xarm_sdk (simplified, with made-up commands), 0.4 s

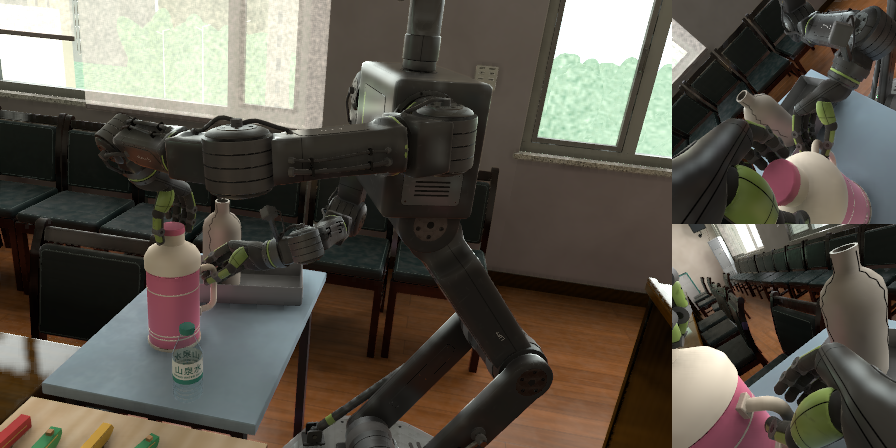R 404 -60 119, 81 25 -53, 30 -95 1, 24, tips 15 27 125, 21 66 125, 4 66 125, -13 66 122, -28 69 109. L 464 -3 240, -1 1 -100, 54 84 0, 60, tips 15 -10 124, 21 -84 125, 4 -84 125, -12 -85 122, -27 -86 109. Base. Camera 361 1035 670, -18 -91 -36, -98 17 8
right.set_servo_cartesian([403.9, -60.1, 118.9, 178.9, -57.8, 18.5])
right.set_gripper_position(209)
right.move_thumb(15.0, 27.2, 124.7)
right.move_index(21.0, 66.0, 125.1)
right.move_middle(4.0, 65.7, 125.3)
right.move_ring(-12.6, 66.4, 121.7)
right.move_little(-27.9, 68.7, 109.3)
left.set_servo_cartesian([464.1, -2.6, 240.2, 179.8, -0.6, 147.3])
left.set_gripper_position(527)
left.move_thumb(15.0, -9.5, 124.3)
left.move_index(21.5, -84.1, 125.4)
left.move_middle(4.0, -83.9, 125.0)
left.move_ring(-12.4, -84.9, 121.9)
left.move_little(-27.3, -86.4, 109.4)
base.move(0.0, 0.0, 0.0)

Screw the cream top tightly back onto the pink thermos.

right.set_servo_cartesian([404.2, -59.9, 118.9, 179.0, -57.9, 18.4])
right.set_gripper_position(211)
right.move_thumb(15.2, 27.2, 124.7)
right.move_index(21.0, 66.2, 125.1)
right.move_middle(4.0, 65.8, 125.7)
right.move_ring(-12.6, 66.3, 121.7)
right.move_little(-27.8, 68.5, 109.3)
left.set_servo_cartesian([463.3, -6.3, 241.4, 180.5, -0.2, 187.7])
left.set_gripper_position(526)
left.move_thumb(15.1, -9.8, 124.3)
left.move_index(21.4, -84.3, 125.4)
left.move_ring(-12.4, -85.1, 121.9)
left.move_little(-27.2, -86.5, 109.4)
